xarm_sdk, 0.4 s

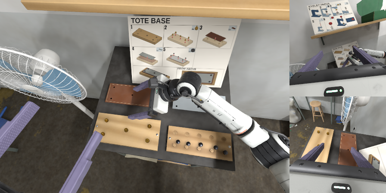R 631 17 93, 31 65 -69, 90 -43 -1, 114. L 488 148 424, 75 -65 -7, -66 -75 -7, 128. Base. Camera 364 10 691, 42 -6 -90, -31 -95 -8
right.set_servo_cartesian([630.6, 16.7, 92.5, -179.6, -46.2, 64.0])
right.set_gripper_position(760)
left.set_servo_cartesian([488.0, 148.2, 423.8, -133.7, -84.2, -87.4])
left.set_gripper_position(850)
base.move(0.0, 0.0, 0.0)

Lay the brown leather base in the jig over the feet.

right.set_servo_cartesian([695.9, 15.8, 67.7, -180.1, -48.4, 63.2])
left.set_servo_cartesian([488.0, 148.2, 423.9, -133.8, -84.2, -87.4])
base.move(-0.1, 0.0, 0.0)
